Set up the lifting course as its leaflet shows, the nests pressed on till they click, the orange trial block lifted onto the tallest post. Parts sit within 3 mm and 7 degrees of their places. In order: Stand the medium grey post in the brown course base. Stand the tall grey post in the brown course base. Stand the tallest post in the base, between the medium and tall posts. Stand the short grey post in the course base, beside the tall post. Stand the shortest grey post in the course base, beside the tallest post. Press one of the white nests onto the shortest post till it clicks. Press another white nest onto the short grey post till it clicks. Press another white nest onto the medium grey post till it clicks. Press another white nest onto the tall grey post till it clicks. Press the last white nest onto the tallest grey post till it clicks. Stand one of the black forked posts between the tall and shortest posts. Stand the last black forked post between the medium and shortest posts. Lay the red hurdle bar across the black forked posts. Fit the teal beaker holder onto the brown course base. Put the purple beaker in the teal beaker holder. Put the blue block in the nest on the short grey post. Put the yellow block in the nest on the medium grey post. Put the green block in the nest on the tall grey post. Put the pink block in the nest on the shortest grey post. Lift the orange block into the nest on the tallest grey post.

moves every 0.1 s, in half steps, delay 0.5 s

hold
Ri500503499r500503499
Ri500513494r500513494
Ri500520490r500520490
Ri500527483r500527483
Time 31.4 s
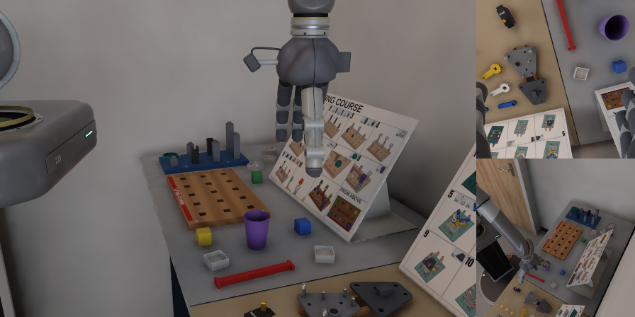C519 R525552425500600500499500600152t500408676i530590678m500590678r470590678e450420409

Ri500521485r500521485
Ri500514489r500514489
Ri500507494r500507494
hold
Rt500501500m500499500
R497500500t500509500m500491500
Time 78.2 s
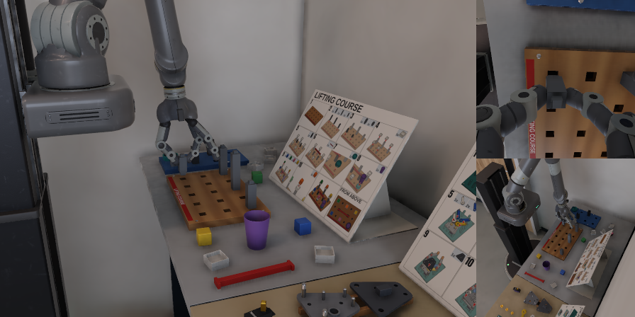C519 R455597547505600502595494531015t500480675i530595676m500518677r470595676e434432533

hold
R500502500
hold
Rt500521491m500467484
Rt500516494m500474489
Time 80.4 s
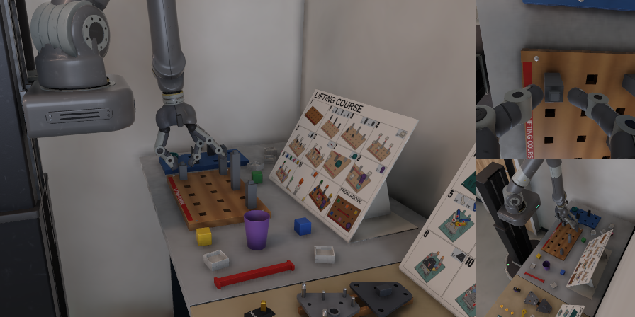C519 R455599547508600504594491532028t500473676i530616664m500524678r470616664e438433532

R506488533498446502500i500503497r500503497
R507492533498446500500r500503497
R507494533500446500500
R506496533500446500500i500503497r500504496
R508500535500446500500
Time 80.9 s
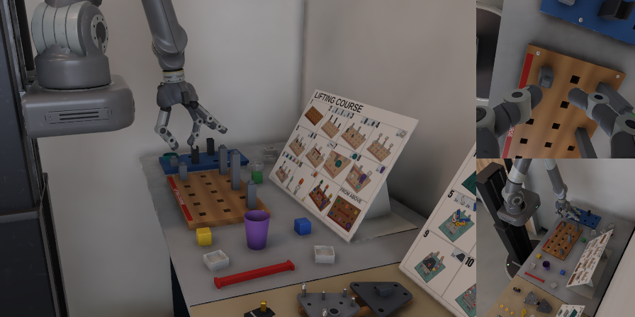C519 R456586551507600506580491559029t500473676i530621660m500525678r470622659e425424524

R506502535498446502500i500503497
R506504535498446500500i500503497
R508506537500446500500i500503497r500503497
R506510537500450500500i500503497
R506514535500454500500i500503497
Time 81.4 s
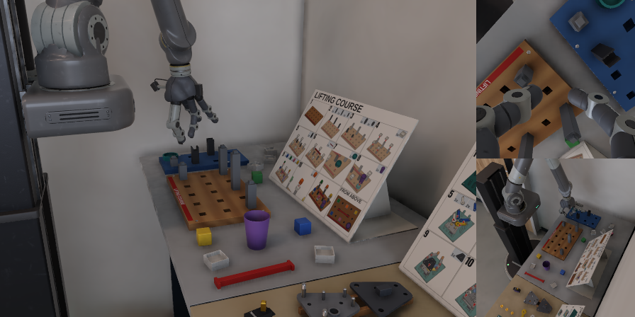C519 R458583560503600507539492592029t500473676i530620661m500525678r470622659e429425523

R505518529500464500500r500505496
R504518519500476500500i500505496
R501512508502488500500r500503497
R502502502502496500500i500506495
Ri500505496r500499500
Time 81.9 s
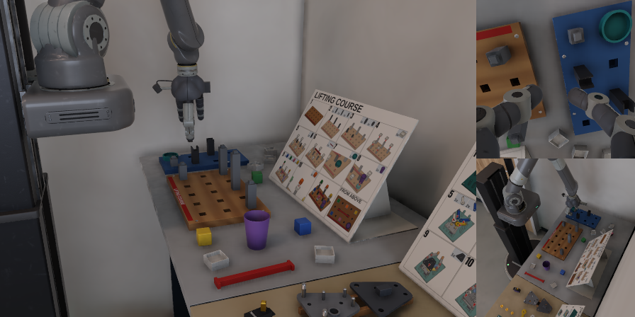C519 R460585570500600506488494599029t500473676i530617664m500525678r470622660e436428527

Ri500504496
hold
Rr500501500
R498500500r500500501 B496500499
Ri500501499r500500501 B483500499
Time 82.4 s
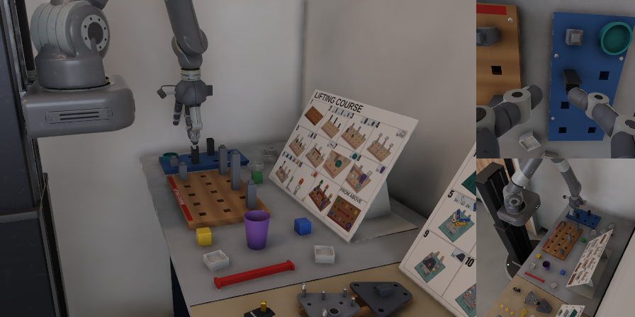C519 R460588575498600506468494595029t500473676i530620661m500525678r470625656e440432530

B468500500
B460500501
Rr500501499 B462500501
B472500500
hold
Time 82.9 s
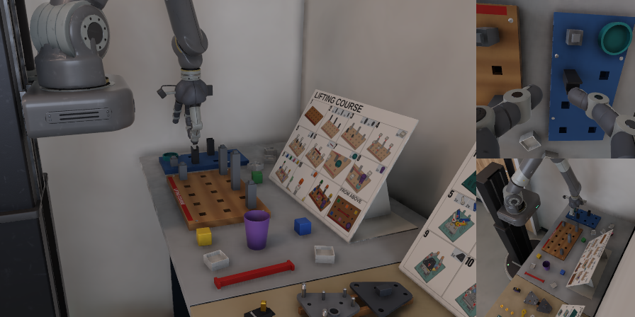C519 R460588575498600506468494595029t500473676i530624657m500525678r470626656e440432529

hold
hold
hold
hold
hold
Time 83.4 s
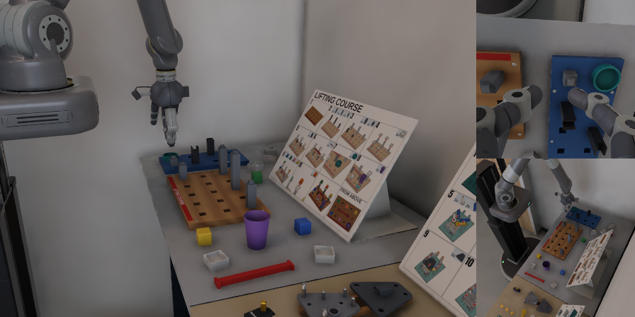C519 R442588569498600506468494595029t500473676i530625657m500525678r470623658e423432524

hold
hold
R500500502
R503508510
R504518521
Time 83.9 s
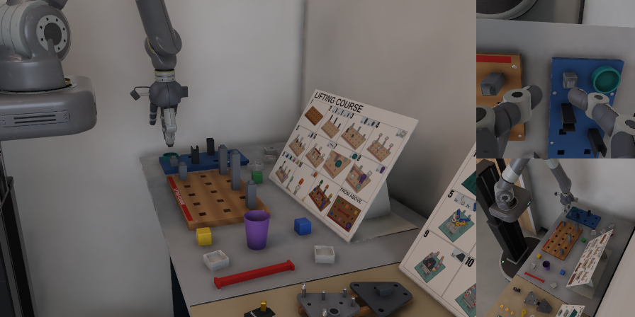C519 R442588569498600506468494595029t500473676i530625657m500525678r470623658e423432524

R505528531
R506532537
R505530531
R502522520
R501512508
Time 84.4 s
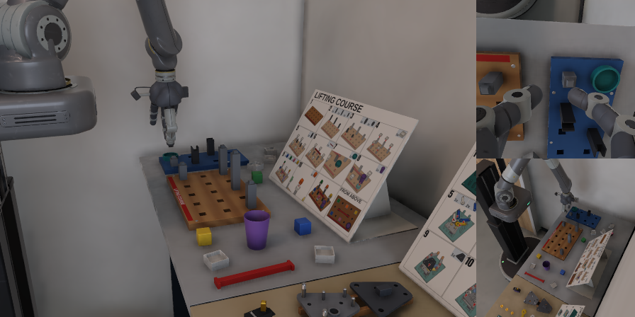C519 R443589570498600506468494595029t500473676i530625657m500525678r470623658e423433525

hold
R500500500
R498500500500500500500
R500502500
R500514500
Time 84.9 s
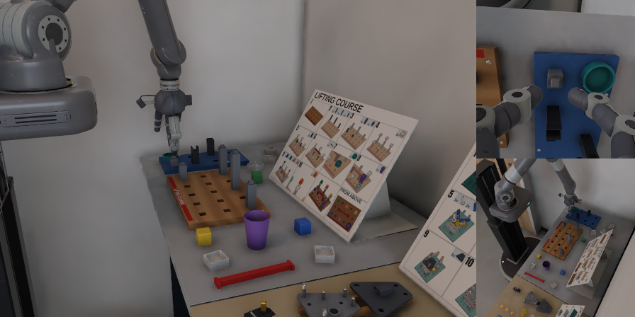C519 R444597578498600505468494595029t500473676i530625657m500525678r470623658e425440532

R500528498
R500538500500502500500
R500538500
R500532500
R500522498
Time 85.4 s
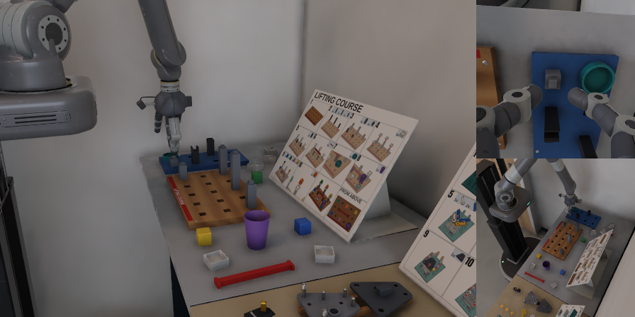C519 R444598578498600506468494595029t500473676i530625657m500525678r470623658e425441533

R500510500
hold
hold
hold
hold
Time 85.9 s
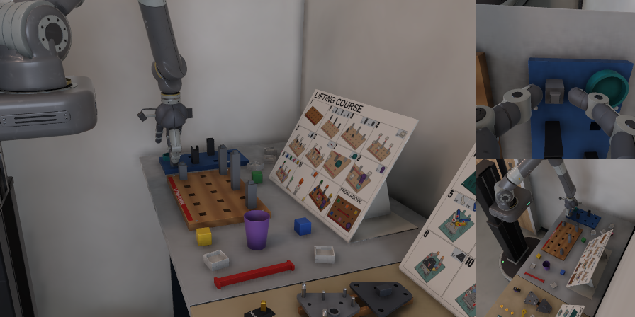C519 R444607578498600505469494595029t500473676i530625657m500525678r470623658e428447538

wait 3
R500502500t500504500m500496500
R498504500
Rt500504500m500496500
R500500500t500504500m500496500
Rt500504500m500496500
Rt500499500m500499500
Rt500510496i500497503m500484493r500499500
Rt500520491i500493506m500469484r500496503
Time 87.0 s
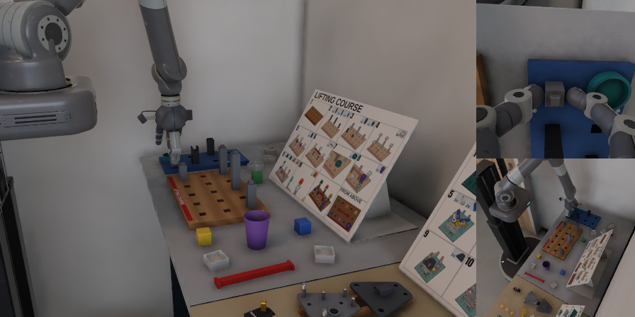C519 R444608578498600506469494595024t500475676i530625657m500522678r470623658e429448539

R500498500t500527488i500493506m500462479r500493506
R500484500t500527487i500492506m500462479r500493505
R498466498t500527487i500492506m500461478r500495504
R500452496t500527487i500492506r500495503
R503446492i500492505m500460478r500494504
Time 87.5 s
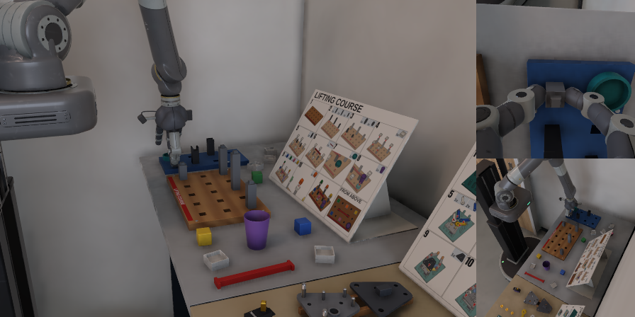C519 R444608578498600506469494595018t500477676i530624657m500519677r470622659e429448539

R509436473i500492505
R517430452i500492505r500494503
R526446428i500492505
R530468413i500492504r500496502
R532488405i500495502r500494503
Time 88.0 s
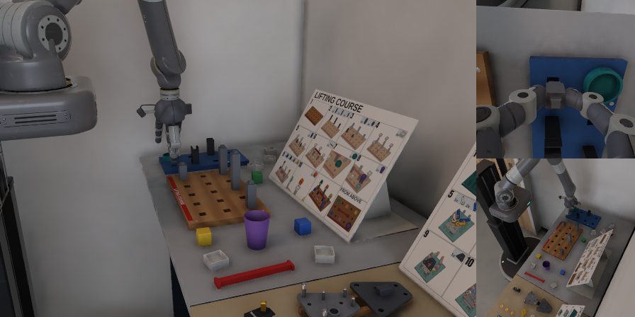C519 R444602578498600506469494595015t500479675i530612667m500518676r470611668e427443535

R535500403e525484456
R535512403i500497501r500495502
R532520405
R532526407498502500500r500497501
R532532409
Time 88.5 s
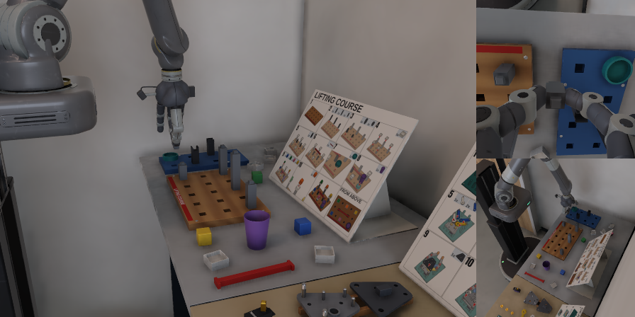C519 R449587563498600506469494595015t500479675i530600674m500517676r470603673e427430519

R531538413
R526542422
R520540442
R512534463
R506518483
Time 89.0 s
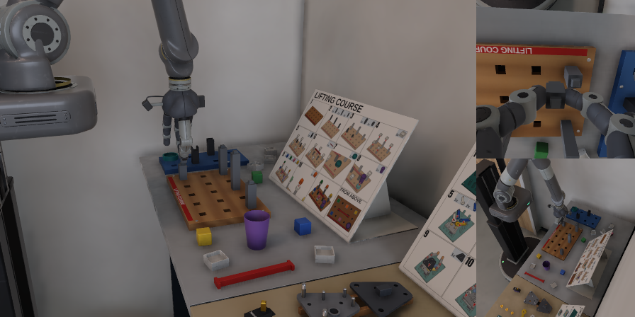C519 R458590536498600506470494595015t500479675i530595676m500517676r470596676e437428507

hold
hold
R498500500
R500502500
R500510500
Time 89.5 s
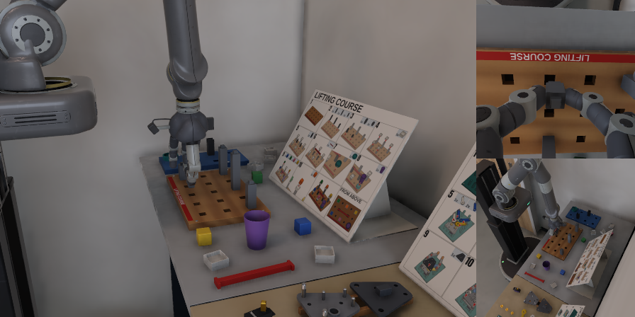C519 R464601518498600506470494595015t500479675i530595676m500517676r470595676e453435500

R498520500500498498500
R498522500
R498520500
R500518500
R500516500
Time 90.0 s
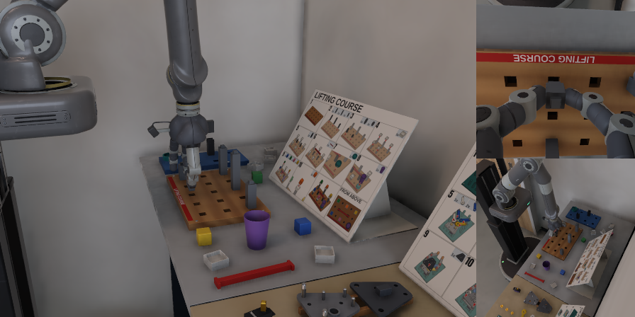C519 R464602518498600505470494595015t500479675i530595676m500517676r470595676e453436500

hold
R500502500
hold
hold
R498502500t500514494m500478491
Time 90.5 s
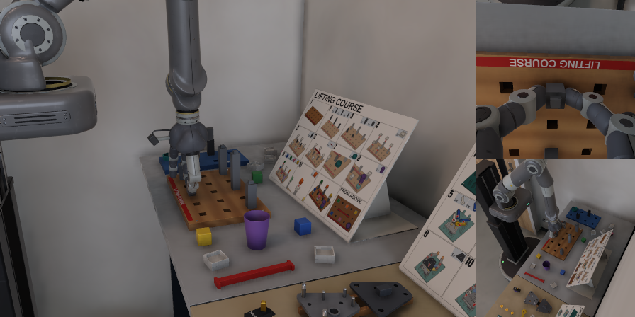C519 R464607518499600505469495595015t500479675i530595676m500517676r470595676e457440503

R498504500t500501500m500499500
R500502500t500499500m500501500
R500500500t500497500m500502500
Rm500502500
Rt500498500
hold
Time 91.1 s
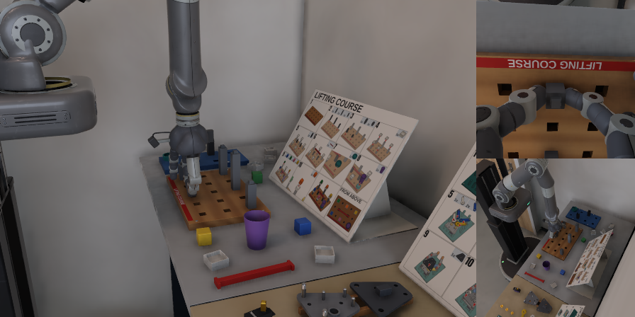C519 R464608518499600505469495595016t500479675i530595676m500518677r470595676e458441504

Ri500507497m500502500r500507497
R500496500t500495501i500518490m500506501r500518490
R500476500t500487501i500520488m500514501r500520488
R500454500i500518488r500518488
R502430502500504500500t500491500i500513491r500513490
R505416511500510502500i500508493r500509493
R519418532500518502500i500504496
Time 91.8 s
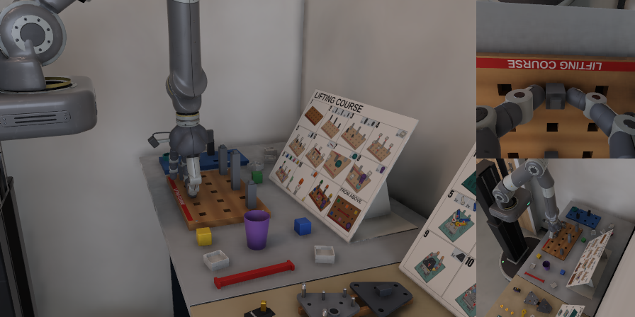C519 R464608518499600505469495595024t500475675i530599674m500522677r470599674e458441504

R534430556498524504500i500503497
R546448577497530506500t500499500e461490528
R551464586499534506500i500505496e482506540
R551478584500536504500i500505496r500500499e499516544
R550486580500536504500e507522543
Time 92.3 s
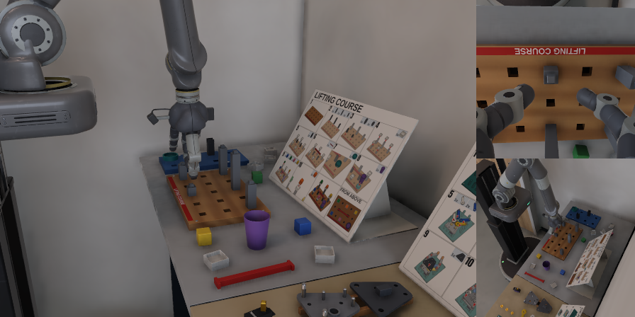C519 R465592519499600506474494596049t500463676i530621660m500535678r470623658e446429497

R546492577500536504500i500501499r500501499
R544496575502534504500i500501499
R543500571502534504500
R543502569502536504500i500502498
R543504569504536502500
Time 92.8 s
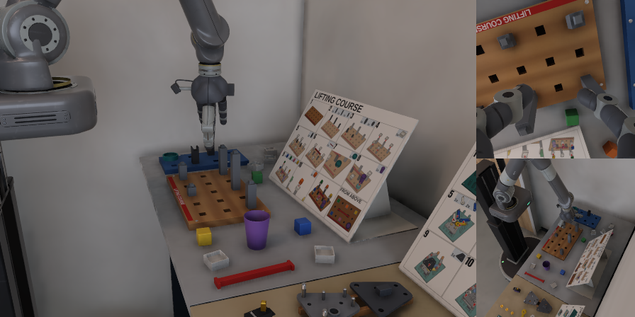C519 R478580540497600505505495600050t500462676i530624658m500536678r470623658e438427504

R541506567504536502500
R539506565504536502500
R541508567504534502500
R541510569504534502500
R541512569504536502500
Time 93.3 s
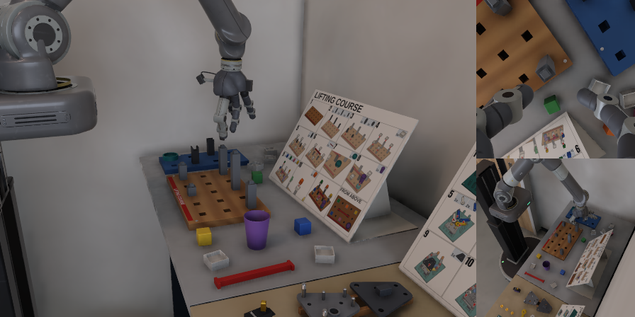C519 R490580561494600507539496592050t500462676i530623659m500536678r470625657e441436516

R541514569506536503500
R543518569506536503500
R545520571504534502500
R544522575506534501500
R548528580506536501500
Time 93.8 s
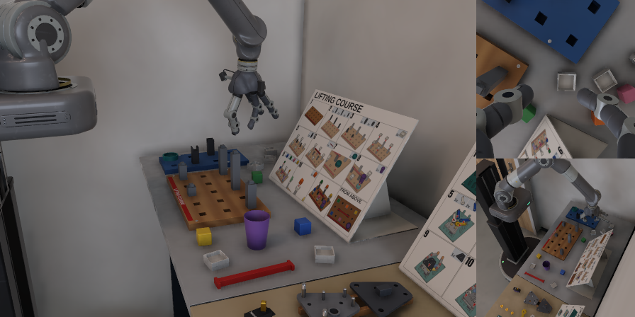C519 R501582580494599511568496573050t500462676i530623659m500536678r470625657e446447526

R550534582506534501500
R548542578506530499500
R543546571506526499500
R531546550504520498500
R519542528504514498500
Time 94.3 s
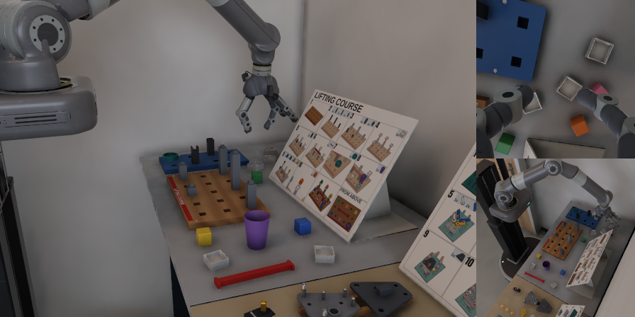C519 R513588600495599516589497546050t500462676i530623659m500536678r470625657e450464537

R511526513
hold
hold
hold
R502514500
